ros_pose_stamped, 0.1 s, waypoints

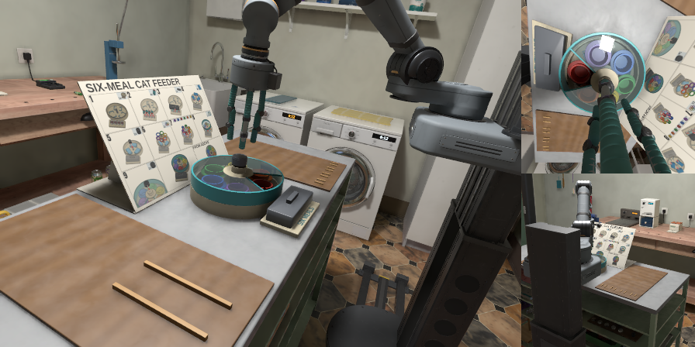R 555 302 173, 6 -4 -100, 52 85 0, 56. Base. Camera 223 1006 409, 33 -86 -39, -91 -40 13
pose: {position: {x: 0.5547, y: 0.3022, z: 0.1725}, orientation: {x: 0.271, y: 0.962, z: -0.011, w: 0.034}}
gripper: {position: 0.0556}
base: {forward: 0.0000, left: 0.0000, turn_left: 0.000}

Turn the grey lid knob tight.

pose: {position: {x: 0.5547, y: 0.3027, z: 0.1712}, orientation: {x: 0.195, y: 0.981, z: -0.008, w: 0.021}}
base: {forward: -0.0001, left: -0.0001, turn_left: 0.000}
